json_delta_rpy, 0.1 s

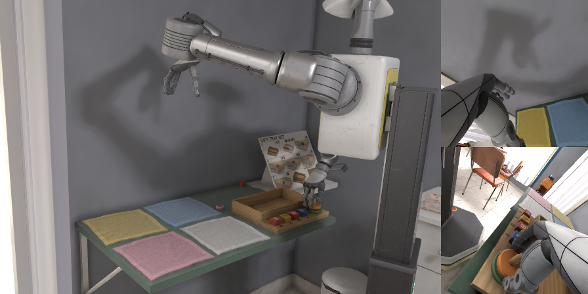R 262 -427 54, -1 0 -100, 35 94 0, 49, tips 13 16 134, 26 82 136, 7 81 135, -11 47 60. L 675 -17 528, 0 0 -100, -100 0 0, 104, tips 9 10 133, 25 -112 135, 6 -113 135, -11 -113 131. Base. Camera -195 1266 669, 47 -86 -22, -87 -49 4

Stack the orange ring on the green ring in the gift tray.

{"right": {"position": {"x": 0.3, "y": 0.5, "z": -0.6}, "grip": 0.33}}
